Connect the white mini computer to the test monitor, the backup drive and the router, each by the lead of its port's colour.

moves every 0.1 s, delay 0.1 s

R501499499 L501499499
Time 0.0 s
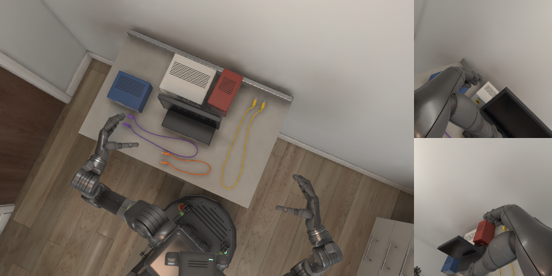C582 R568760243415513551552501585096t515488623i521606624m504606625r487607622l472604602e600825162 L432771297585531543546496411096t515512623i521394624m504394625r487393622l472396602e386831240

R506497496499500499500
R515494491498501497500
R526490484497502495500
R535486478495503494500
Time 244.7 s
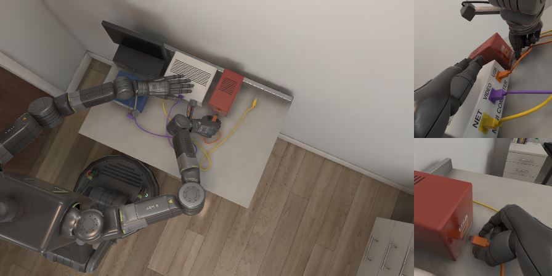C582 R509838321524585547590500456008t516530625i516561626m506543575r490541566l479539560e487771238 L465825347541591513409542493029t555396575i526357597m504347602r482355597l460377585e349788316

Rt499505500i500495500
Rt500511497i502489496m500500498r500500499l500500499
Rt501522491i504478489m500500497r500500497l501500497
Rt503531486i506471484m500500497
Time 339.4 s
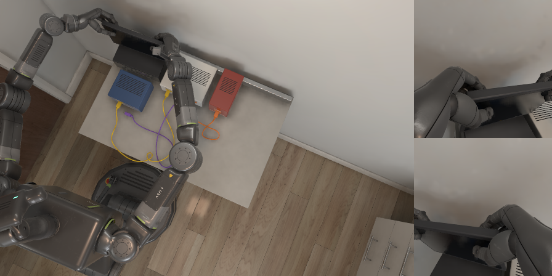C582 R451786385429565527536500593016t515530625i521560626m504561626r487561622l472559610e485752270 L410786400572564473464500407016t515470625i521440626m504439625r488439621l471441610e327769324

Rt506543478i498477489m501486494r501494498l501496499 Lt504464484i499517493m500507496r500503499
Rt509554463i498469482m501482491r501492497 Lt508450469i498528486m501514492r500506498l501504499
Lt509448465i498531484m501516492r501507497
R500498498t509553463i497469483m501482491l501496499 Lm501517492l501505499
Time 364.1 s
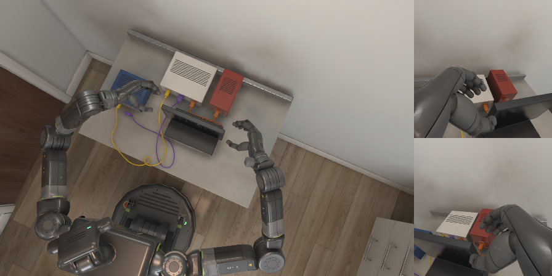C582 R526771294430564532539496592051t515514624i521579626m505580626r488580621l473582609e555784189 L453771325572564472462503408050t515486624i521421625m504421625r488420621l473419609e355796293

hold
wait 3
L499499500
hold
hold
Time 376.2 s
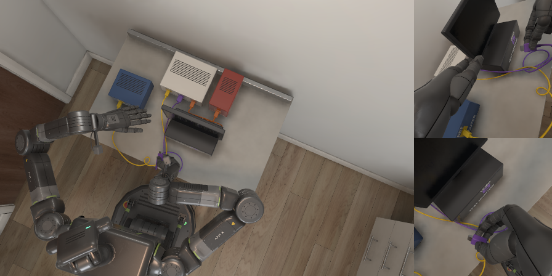C582 R458808275443561555575566505005t515537623i523557625m506557624r490543556l478541551e539771229 L426800299493599492409490459030t555396574i527356597m504346602r482355597l460377585e341791291

R518504493499510519500e526526464 L545517462499493508500e549492513
R521508494500509519500 L547518466501492505500e548494510
R524512496500508520500 L549519471503492500500
R527517498500506520500 L550520478506492495500
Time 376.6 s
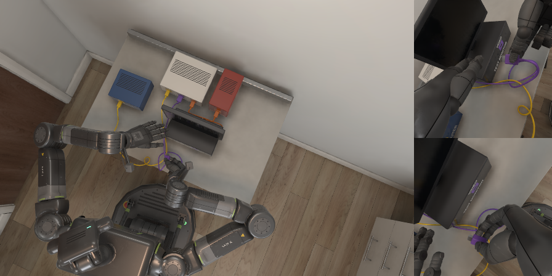C582 R466810273436546562556583496005t515537623i523557625m506557624r490543556l478541551e549781213 L445808286486599491415484450030t555396574i527356597m504346602r482355597l460377585e361789295

R530522499499505521500 L550521485508492489500
R532525501500504520500 L545525491509493487500
R533527502500504520500 L536530494507495488500
R530527503500504518500 L522530496505497492500
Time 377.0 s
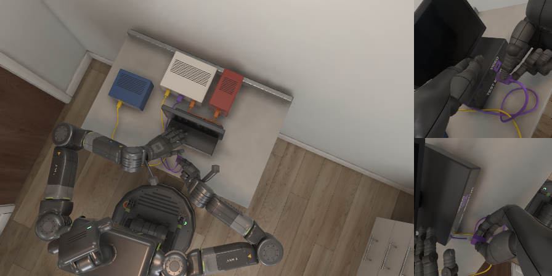C582 R478819274430527566530595493005t515537623i523557625m506557624r490543556l478541551e555789188 L463818282500600501419501441030t555396574i527356597m504346602r482355597l460377585e373795294

R525526504500503515500 L509526498
R517523505501502509500 L501521500
R509520506501501504500 L498517500
R503514505500500501500 L498515500
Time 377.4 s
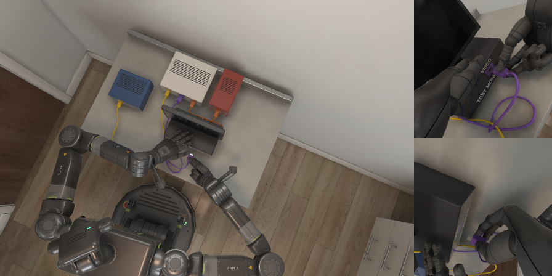C582 R486828276429516568516598493005t515537623i523557625m506557624r490543556l478541551e555790179 L466826282504600503420505440030t555396574i527356597m504346602r482355597l460377585e373801293

L498513499
R499501500 L497514499
L497516499m500503503
L497519499
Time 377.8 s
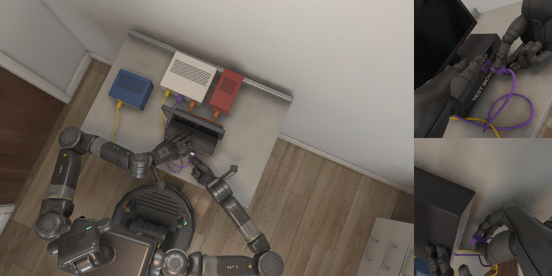C582 R486831277428516568515599493005t515537623i523557625m506557624r490543556l478541551e555791179 L466830282506600505420508440032t555396574i527355595m504342597r482353595l460377585e372804292

L498521499i500503503r500503503
Rt507548467 L498521500m501505506r500504505
L498518500i501504505m501507509r501504505
Li501507509m501508511e503499500
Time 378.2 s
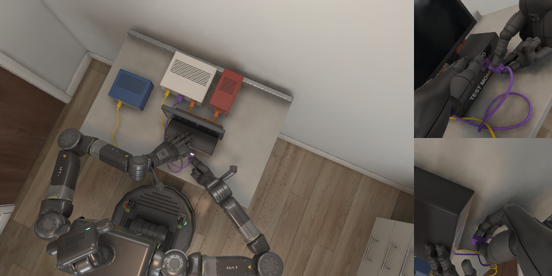C582 R486831276428516568515599493005t514537623i523557625m506557624r490543556l478541551e555791179 L466833281510599509421514441036t555396574i526352590m504339592r482350591l460377585e369808291

Lm501510513r501506507
Li501509511m501511514r501507509
Li501509512m501512514r501507509
Li501510512m501513515r501508510
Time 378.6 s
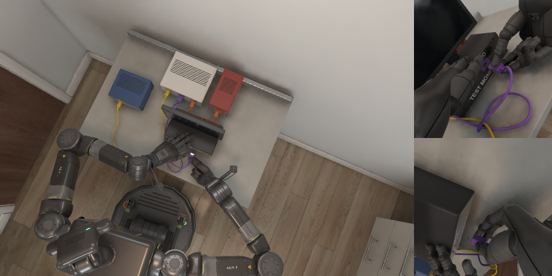C582 R486831276428516568515599492005t514537623i523557625m506557624r490543556l478541551e555791179 L466833281511599509421515441035t555396574i527352591m504340593r482351592l460377585e369807291

Li501511512m502513516r501509510
L497515500493500509500i501511512m502514516r501510511
R500500502 Lm502514516r501510511
R500500504 Li501511511m501515517
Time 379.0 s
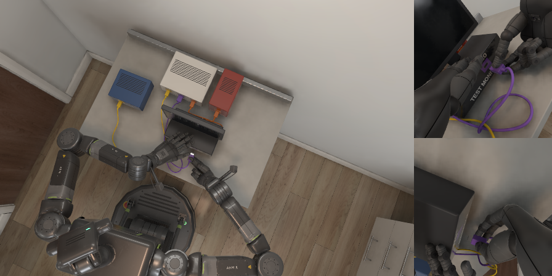C582 R486831276428516568515599492005t514537623i523557625m506557624r490543556l478541551e555791179 L466833282512599510421515441033t555396574i527354594m504342596r482353594l460377585e369807291

Li500511512m501516517r501509511
Li500511512m501517518r501510511
R499500501 Li500511512m501518519r501511512
Li500512512m501519519
Li500511511m501519519r501511511
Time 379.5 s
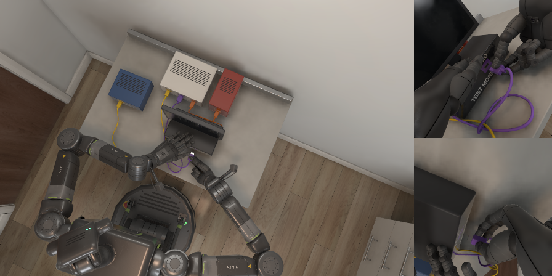C582 R486831277429516568515599493005t514537623i523557625m506557624r490543556l478541551e555791180 L467832282512599510421516441031t555396574i527356596m504344598r482354597l460377585e369807291

R501500506500501499500 Lm501521520
R503501511499503498500 Li500511511
R504501511499503498500 Lm501521519
R502500507 Lm501522519
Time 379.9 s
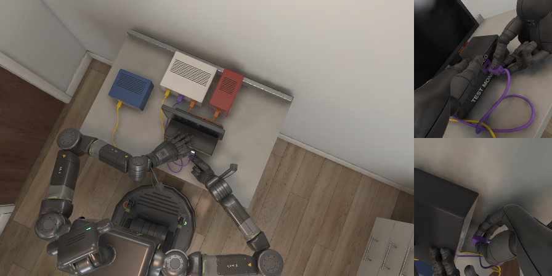C582 R487831280431518570517598491005t514537623i523557625m506557624r490543556l478541551e555792182 L467832282512599511421516441031t555396574i527357597m504345600r482355598l460377585e369807291

Lm501521519
Lm501522519
Lm501522520r501509509
Li500510509m501523520
hold
R499501501 Lr501509508
Lm501524521
Li500510510
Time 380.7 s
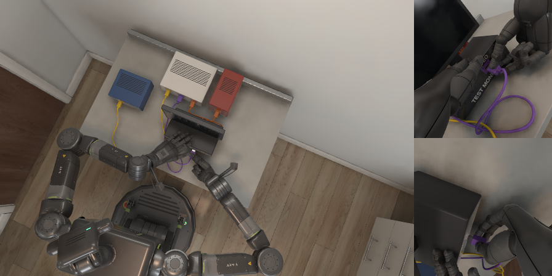C582 R487831280431518570517598491005t514537623i523557625m506557624r490543556l478541551e555792183 L467832282513599511421516441030t555396574i527357597m504345600r482356598l460377585e369807291

Lm501525521r501509509
Lr501508508
Li500510509
R499501501499500501500 Lm501526522r501509509
R499500502497499502500 Li500509509
R500499504496499503500 Li500510510
R501499506 Lm501527522r501508508
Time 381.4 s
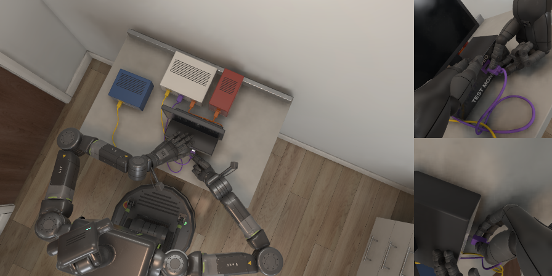C582 R487831280430519569516598488005t514537623i523557625m506557624r490543556l478541551e555792184 L467832282513599511421516441030t555396574i527357597m504345600r482356598l460377585e369807291

R502499508500500502500 Li500509509
R502500506501501503500 Lm501527523
R502499506502501502500m499474483 Lm501528523
R501498506500501498500 Li500508509r501507508
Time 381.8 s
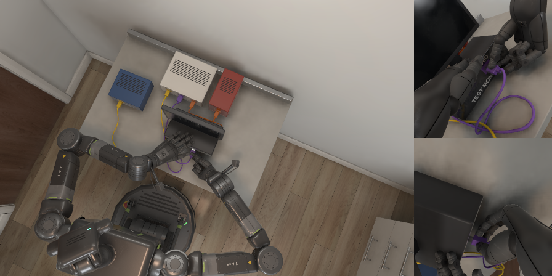C582 R488831281430517569512598488005t513537623i523557625m506557624r490543556l478541551e555793184 L467832282512599511421516441030t555396574i527357597m504345600r482356598l460377585e369807291

R501498507499501494500
R501498507500501497500 Li500508508m502529523
R501499506502501501500
Li500510509r501508508
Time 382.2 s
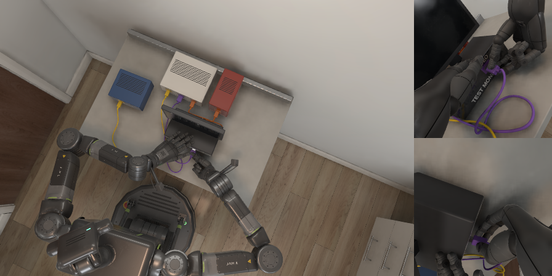C582 R488831282430520569516598487005t512537623i523556625m505558624r490543556l478541551e555793185 L467832282512599511421516441030t555396574i527357598m504345601r482356599l460377585e369807291

R501498506 Li500508507m502530523
hold
Lr501506506
Li500508508
R500498505499501503500 Li500507507
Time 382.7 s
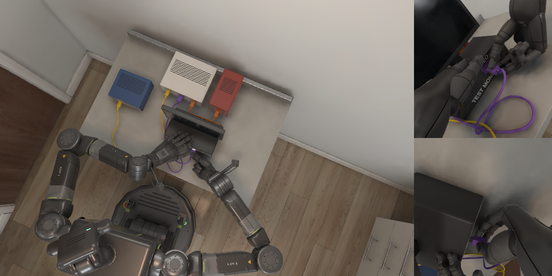C582 R488831282430520569515598487005t512537623i523557625m505558624r490543556l478541551e555793185 L467832282512599511421516441029t555396574i527358598m504346601r482356599l460377585e369807291

R500498503496501507500 Lr501506505
R501499503497501508500
R501499504500501507500
R501499505501501501500e500497501 Li499507507m501530523r500505505
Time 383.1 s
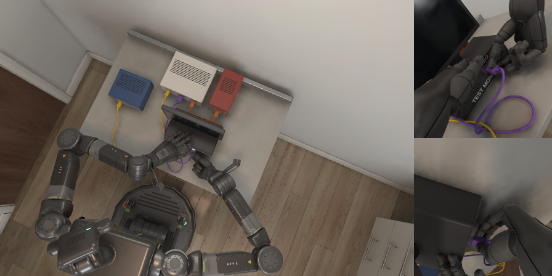C582 R488831282429516569506598484005t512537623i523556625m506558624r490543556l478541551e555793184 L467832282513599511421516441029t555396574i527358598m505346601r483356598l460377585e369807291

R502497506499501495500
R502497507499501495500
R502498508501502499500t511548467i495472483m499473482
R502499507503502502500
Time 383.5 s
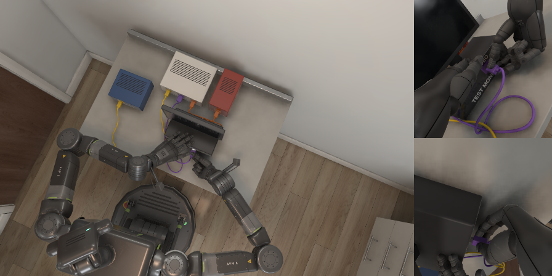C582 R488831282430519569510598482005t512537623i523556624m505558624r490543556l478541551e555792185 L467832282512599511421516441030t555396574i527357597m504346600r482356598l460377585e369806291

Li500507507
hold
Li500506507m502530523
hold
R502498507501501501500 Lr501505506
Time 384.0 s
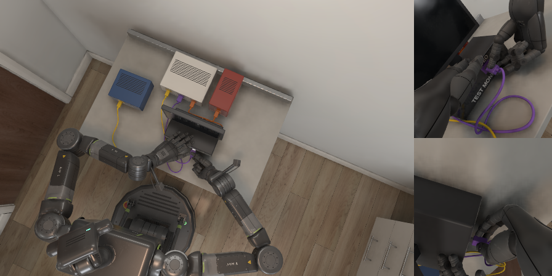C582 R488831282430518570508598484005t512537623i523556624m506558624r490543556l478541551e555792185 L467832282512599511421516441030t555396574i527357597m504345600r482356598l460377585e369806291

R502498506500501505500 Li500506506
R501499505500501508500 Li500505506
R502499506502502508500 Lr501505506
Rt512548467 Li500506507
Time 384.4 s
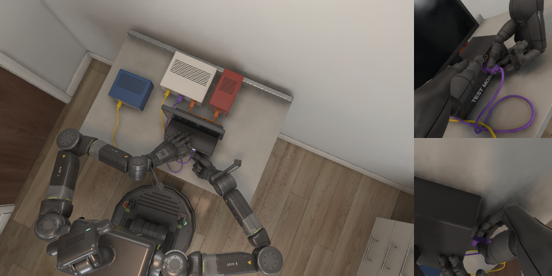C582 R488831282430514569503598483005t512537623i523556624m506558624r490543556l478541551e555792184 L467832282512599511421516441030t555396574i527357597m504345600r482356598l460377585e369806291

R502499507501501498500 Li500506506m502530524r501505505
R502498508499501495500 Li500510509r501506506
R503498508500502497500 Li500506505
R503499508502502501500 L495520498i500505504r501504505
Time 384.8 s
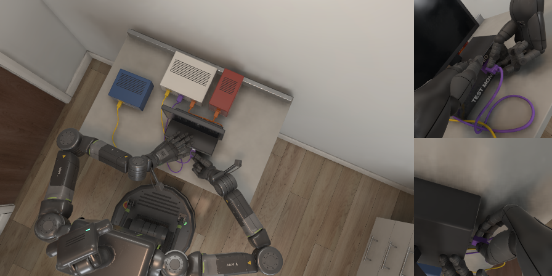C582 R488831282430515570503598482005t512537623i523556624m506557624r490543556l478541551e555792185 L467832282513599511421516441029t555396574i527358599m504346601r482356599l460377585e369806291

R503499508 Li500504503r501504504
R503498508502501501500 Li500504503r501504504
Li500504503r501502502
Li500504502r501504504
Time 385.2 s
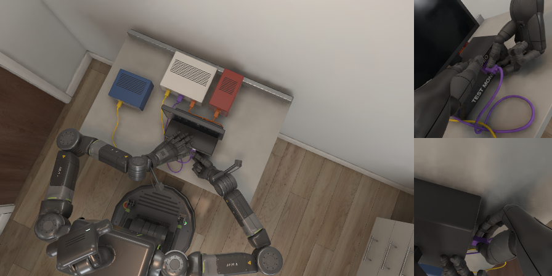C582 R488831282430513570502599483005t512537623i523556624m506557624r490543556l478541551e555793184 L467832282513599510421516441030t555396574i527357598m504346601r482356598l460377585e369807291

Li500503501r501504504
R503498509501502500500t513548467 L495520497i500506504r501504504
R504498511501503500500 L494521494i500503502
R505497512501504500500 L493521493i501501500
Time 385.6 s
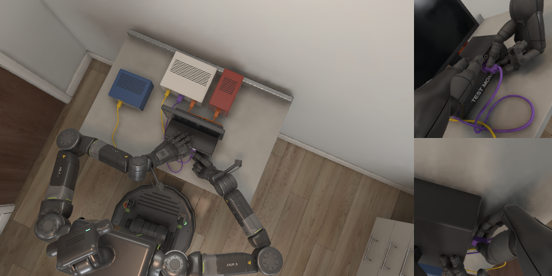C582 R488831282430514570502598483005t512537623i523556624m506557624r490543556l478541551e555793184 L467832282512599511421516441030t555396574i527357596m504345600r483355597l460377585e369807291

R505497513501504500500t512550464i495474486m499474484 L493522491i501500500
R505497513 L493521492i501504505
Lm503532526r501507507
R503498508504501499500 L496520498i501506507m504532527r501507508
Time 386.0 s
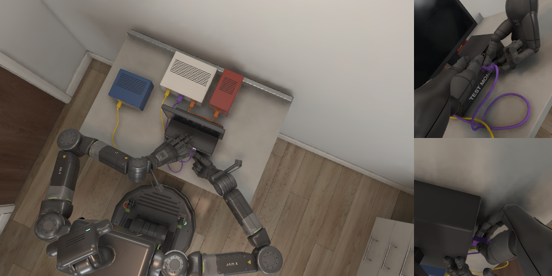C582 R488831283432514572501598482005t511537623i523556625m505558624r490543556l478541551e555793185 L466833280512599511422516440032t555396574i527355593m502343597r482353595l460377585e369807291

R501500504507499498500 L498520502
R500500502 L498520503i501506508m505531527
R500500502504499499500 Li500506508m505532526r502508509
L496520500m505532526r501508509
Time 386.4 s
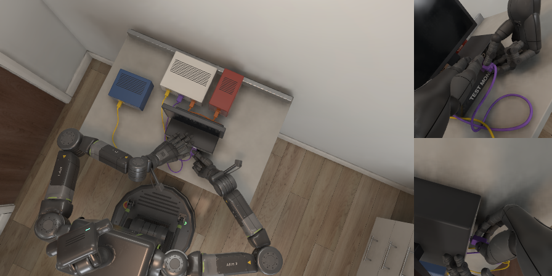C582 R489831283431511572503599487005t514537623i524557625m506557624r490543556l478541551e555793184 L466833282512599511421516440032t555396574i527355594m503343598r482354596l460377585e369807291

Li499506507
Li499506507r500508508
hold
Rt505537480i496482491m499483490
R499501501500500500500t501510497i499495498m500496498
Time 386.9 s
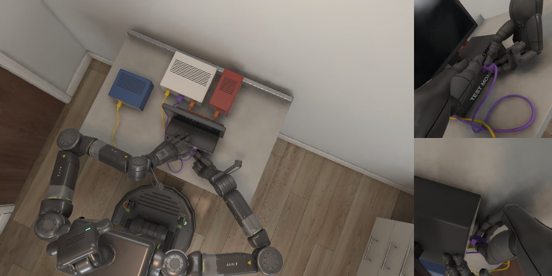C582 R489831283431511572503599488005t514537623i524557625m506557624r490543556l478541551e555793183 L467832282513598511421517441031t555396574i528356596m504344599r483355597l460377585e369807291

R499501501t500499500i501500500m499500500 Li498506506
Rt500499499i501501500m499501500
R499501501500500499500t500500499i500502500m499503500 Lr499507508
R499501500500499495500t500500499i500502500m499504500 Li498506507m505531524
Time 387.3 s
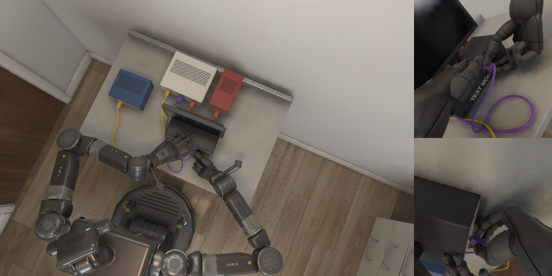C582 R488831283431511572504599488010t515533623i524559625m506557624r490543556l478541551e555793183 L467832282513598511421517441031t555396574i527356596m504345599r483355597l460377585e369807291

R498501499499498491500t500497500i500505500m500507500r500499502l500499502
R498501498499498489500t500496501m500508501r500497503l501497503 Lr499507507
R499501497499498488500t500497501i500502500m501509501r500499505l500498505 Lr499507507
R500502496499498488500t500499501m501509502r500499503 Li498506506r499506506
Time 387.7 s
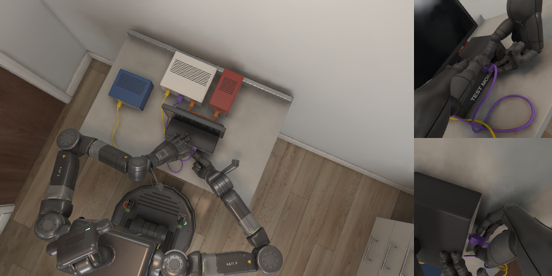C582 R488831282432521570518598488018t514529624i524563625m506561624r490541559l479539554e555792186 L467832282513598511421518441030t555396574i527357597m504345600r483355598l460377585e369807291

R500502497499498489500m501509501r500500502l501499503 Li497505505r499507507
R499502499499499493500t501501500m501508501r500500502l501500502 Li497506505
Rm500507501r500500502 Lm506530524
Rr500500502l500500501 Li497506506r499506506
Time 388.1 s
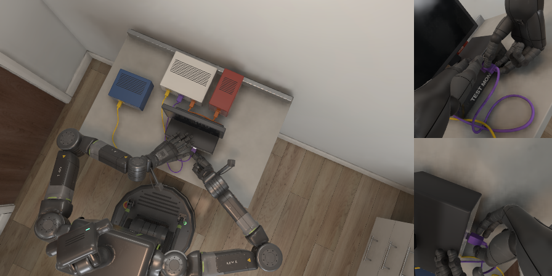C582 R487831281433528569528595488020t515530624i524563625m507566625r490541563l479539558e555792188 L467832282513598512421518441030t555396574i527357597m504345600r483356598l460377585e369807291

Rm500505501r500500502l500500501 Li497507507
R501503500m500504501r500499503l500500502
Rt500504500i500496500m500497500 Lr498506506
Rm500496500
Rt500504500i500495500m500495500
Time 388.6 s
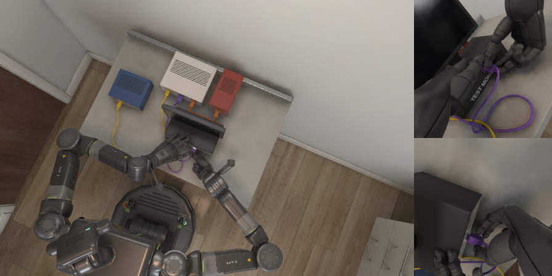C582 R488831281433528569528595488014t515533624i524561625m506563625r490540566l479539560e555792187 L467832282513598512421518441030t555396574i527357597m504345600r482356598l460377585e369807291

Rt500504500i500497500m500496500 Li497507508
Rt500499500i499500500m500495500
Rm500495500 Li497506507r498505505
Rm500495500 Li497505506
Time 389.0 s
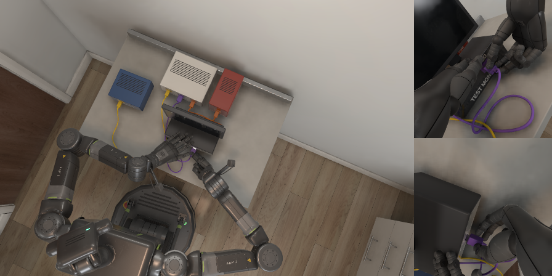C582 R488831281433528569528595488012t515532625i524560626m507558625r490540566l479539560e555792187 L467832282514598512421518441030t555396574i527357598m504345600r482356598l460377585e369807291

Rt501517495i499491497m499495497r500500499l500501499
Rt504534485i498483494m499488493r500500497l501500497 Li497505505
Rt504536483i497483493m499487492l501500497 Li497504505m507530523r498504505
Rt505538479i496480491m499483490r500500497l501501497
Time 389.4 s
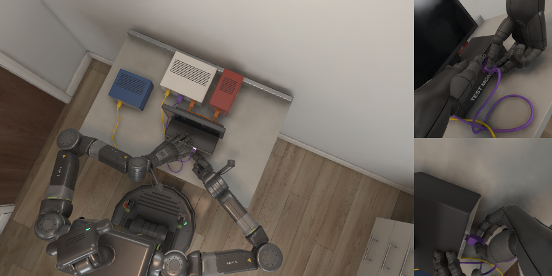C582 R488831281433528569527595488006t516537624i524558625m506556625r490540563l479539557e555792187 L467832282513598511421518441030t555396574i527356597m504345600r482355598l460377585e369807291

Rt506541475i495476488m498480488r500500497l501500497 Li497504505m507530524
Rt507546469i494473486m499478486r500500497l500500498 Li497505506
Rt509550463i493470484m499475484r500500497l500500498 Lr499506506
Rt509550462m498474483r500500497l500500498 Li497505505m506531524
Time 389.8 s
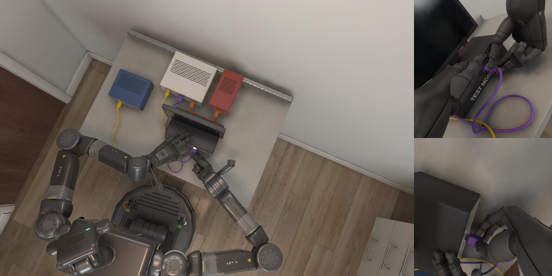C582 R488831281433528569527595488004t516538623i524559625m506556624r490540560l479539555e555792187 L467832282513598511421518441031t555396574i527356597m504345600r482355598l460377585e369807291

Ri494469484l500501498 Lr498505505
Rt509550462i494468483r500501498l500501498 Lr498505504
Li497505504
Li497506505
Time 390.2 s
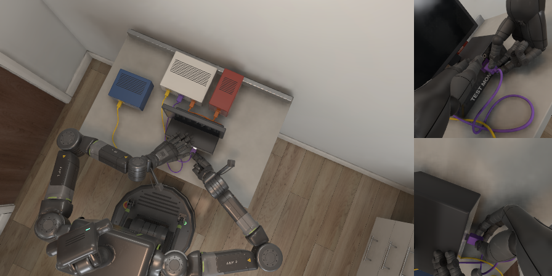C582 R488831281433528569527595487004t516539623i524559626m506556625r491540557l479540552e555792187 L467832282513598511421517441031t555396574i527356596m504345600r482355597l460377585e369807291

R501499503m498473482r499501499l500501499
R503498506497500501500 L495523497i498505505r498504504
R505496509495499502500 L494524496i498504504
R506494512494499502500r500502499l500501500 L494525495r498503505
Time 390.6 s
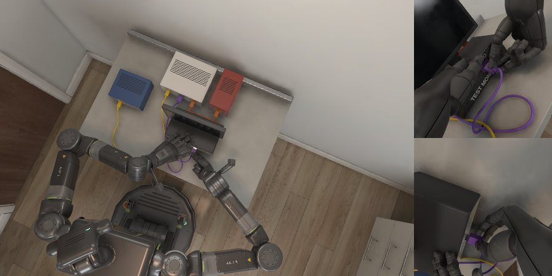C582 R488831281432530567526595484004t515539623i524559626m506556625r490541556l478541551e555792188 L467833282513598512421518441031t555396574i526356595m504344599r482355596l460377585e369808291

R506494513496499502500 L494525495i499504505r498503505
L494524495i499504505m507531526r499507508
R504496509 L495523496i500505507m507531526
R501498505502500500500 L496523499i500507508
